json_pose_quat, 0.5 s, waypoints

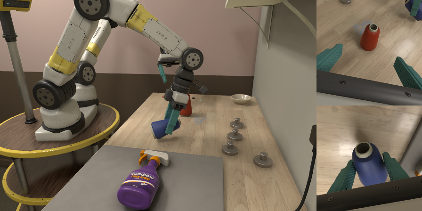R 520 -258 57, -32 -3 -95, 12 -99 -1, 57. L 584 90 154, 21 -65 -73, -95 -32 1, 110. Camera 487 -1012 417, 0 94 -34, 100 -1 -4
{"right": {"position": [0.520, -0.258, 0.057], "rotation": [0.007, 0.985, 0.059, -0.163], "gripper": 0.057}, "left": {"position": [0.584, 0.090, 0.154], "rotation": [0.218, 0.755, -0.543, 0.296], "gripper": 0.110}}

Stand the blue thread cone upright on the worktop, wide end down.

{"right": {"position": [0.524, -0.244, 0.067], "rotation": [0.002, 0.983, 0.182, -0.028], "gripper": 0.047}, "left": {"rotation": [0.221, 0.755, -0.542, 0.297]}}
